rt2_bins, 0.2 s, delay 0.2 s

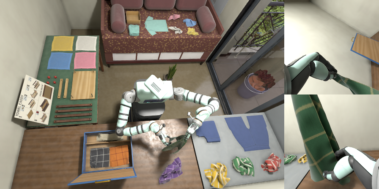R 494 96 231, 9 84 -53, 99 -11 0, 29, tips 13 19 104, 18 60 105, 4 60 105. L 535 120 531, 52 -32 -80, -54 60 -59, 0, tips 8 -33 105, 16 -40 105, 3 -40 106. Base. Camera 714 -291 1580, -44 13 -89, 10 99 9

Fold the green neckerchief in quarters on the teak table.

0 128 127 129 128 128 128 180 128 131 128 128 125 128 128 125 128 128 128 128 128 128 128 255 128 128 128 128 128 128 128 128 128 128 128 128
